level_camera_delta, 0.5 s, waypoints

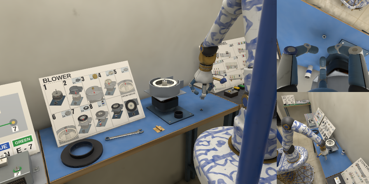R 283 448 954, -4 99 17, -93 2 -38, 26, tips 0 -21 133, 18 11 132, -18 10 132. Base. Camera 1351, -3 39 92, 100 7 0

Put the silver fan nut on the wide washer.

R506550498482483495501t500500500i500500500m499500500 B500500500
